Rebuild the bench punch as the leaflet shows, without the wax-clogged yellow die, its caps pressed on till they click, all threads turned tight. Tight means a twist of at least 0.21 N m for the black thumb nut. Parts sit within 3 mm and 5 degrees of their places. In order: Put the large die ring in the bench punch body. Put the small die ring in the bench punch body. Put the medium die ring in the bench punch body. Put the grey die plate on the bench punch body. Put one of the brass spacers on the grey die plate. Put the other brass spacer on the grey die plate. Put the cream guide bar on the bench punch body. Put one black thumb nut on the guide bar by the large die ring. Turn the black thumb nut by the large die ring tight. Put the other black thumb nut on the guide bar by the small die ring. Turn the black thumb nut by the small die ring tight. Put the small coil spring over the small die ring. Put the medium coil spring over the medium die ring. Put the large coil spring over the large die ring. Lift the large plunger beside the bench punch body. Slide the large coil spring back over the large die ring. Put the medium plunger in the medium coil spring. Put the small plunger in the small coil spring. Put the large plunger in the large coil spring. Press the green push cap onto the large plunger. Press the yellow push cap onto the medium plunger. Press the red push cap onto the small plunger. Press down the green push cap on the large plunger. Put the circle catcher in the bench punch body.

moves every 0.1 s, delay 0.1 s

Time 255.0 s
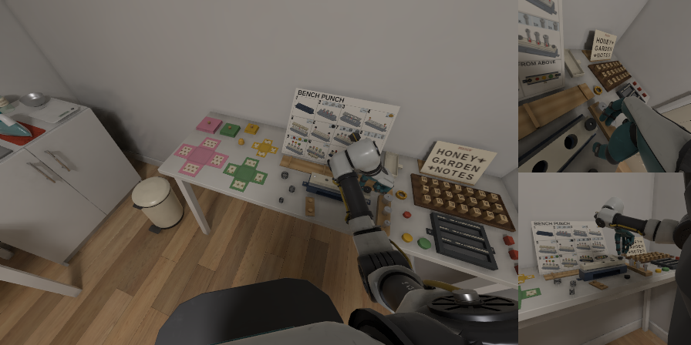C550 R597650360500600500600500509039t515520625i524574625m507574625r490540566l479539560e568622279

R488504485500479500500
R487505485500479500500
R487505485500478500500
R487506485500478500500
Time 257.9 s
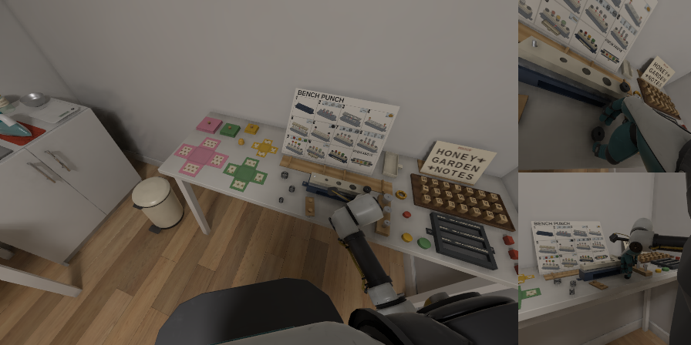C550 R584672345500600500564500577039t515520625i524574625m507574625r490540566l479539560e575627245

R499505500t500507500i500495500m500494500
Rt500506500i500495500m500494500
Rt500506500i500495500m500494500
Rt500503500i500495500m500497500
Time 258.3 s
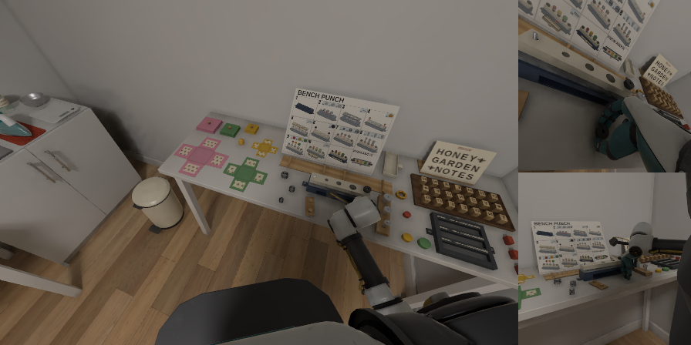C550 R584675345500600500564500577024t515528625i524567625m507567626r490540566l479539560e573627245

Rt500500499i500495500m500500499
Rt501506498i499498499m499496498
Rt501512497i499497499m499494498r500500498l500501498
Rt501515497i499497499m500493499r500500497l501500497
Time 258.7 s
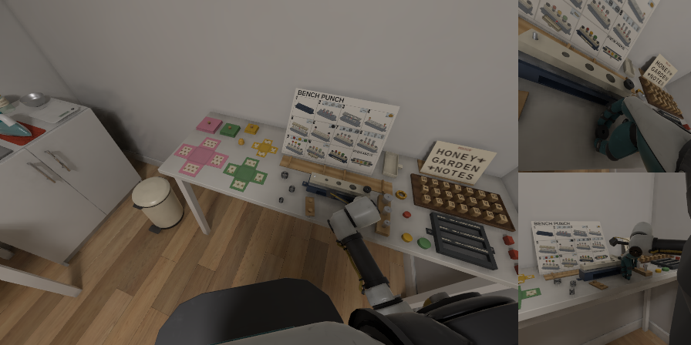C550 R584675345500600500564500577022t515528625i524564625m506566625r490540566l479539560e573627245

Rt501513497i499496499m500494498r500500497l501500497
Ri499495499r500500497l501500497
R499497500m500493497r500500497
R498488501r500500497l500500498
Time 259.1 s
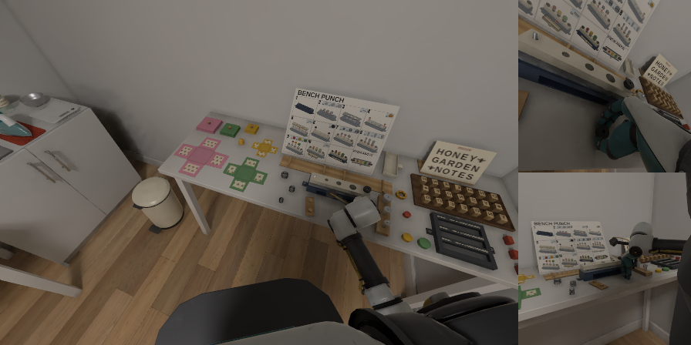C550 R584675345500600500564500577021t515530625i524565626m506566626r490540562l479539556e573627245

R497477503500499500500r500500497l500500498
R492468510500495500500
R487467516500490500500t500511497r500501497l500501498
R481471523500485500500
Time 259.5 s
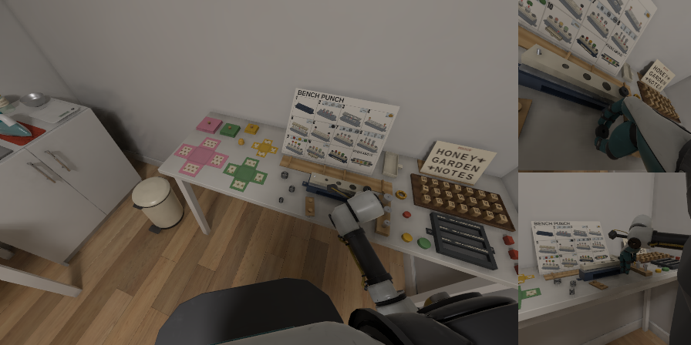C550 R583667347500600500561500579021t515529625i524565626m507566626r490540559l479539553e575627246

R478476526500481500500
R475480530500479500500r499501499l500501499
R474481532500478500500
R473482533500479500500
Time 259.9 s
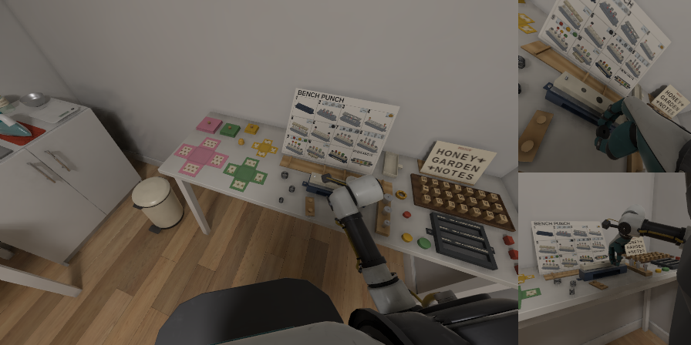C550 R575658356500600500541500591020t515529625i523564625m507566626r490541557l479541552e573627254

R473482532500479500500t500512497r500501499l500501499
R473483532500479501500
R474482532500478501500
R475483531500478500500t500513496m499492497r500501500
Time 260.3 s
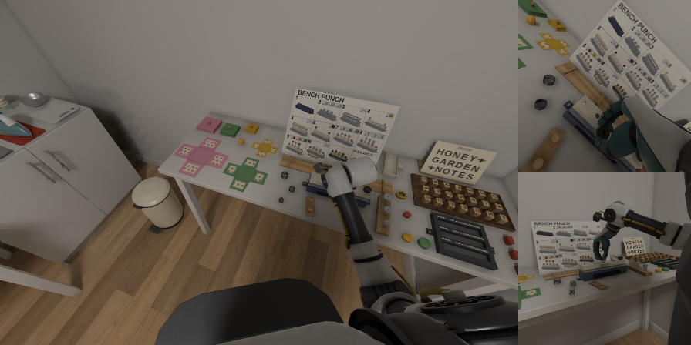C550 R565652368500600499514501599020t515529625i523564625m507566626r490542556l478542551e567627266

R475485530501479500500t500514496i500495498m499491497
R477493527501482500500t500515496
R480501522501485500500
R487511513500491500500m500490497
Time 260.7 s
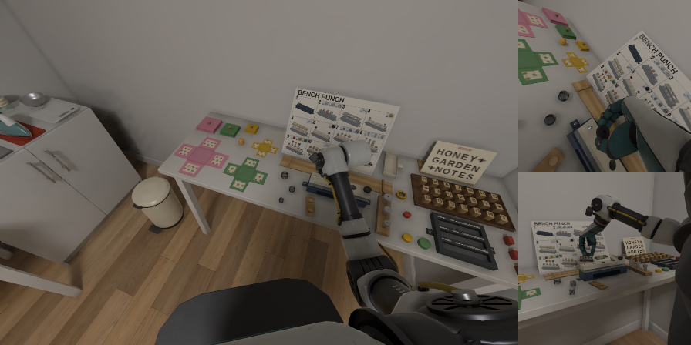C550 R556649379500600500488500599019t515530624i524563625m506566626r490543556l478542551e561624279

R494515506
R498513501
R500506499m500490496
R500501499501500500500
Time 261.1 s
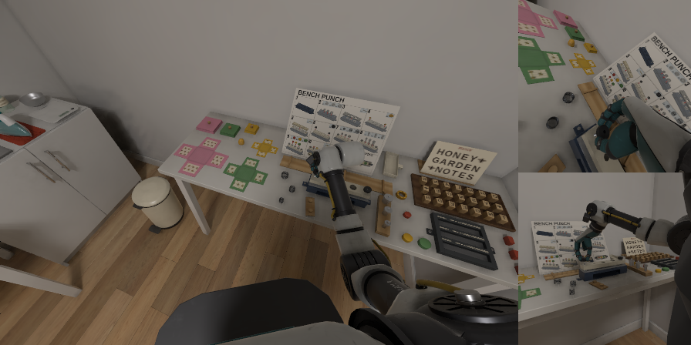C550 R554654382500600499482501598019t514530625i524563625m506566626r490543556l478542551e558624281

hold
R499499499
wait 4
R500498498
hold
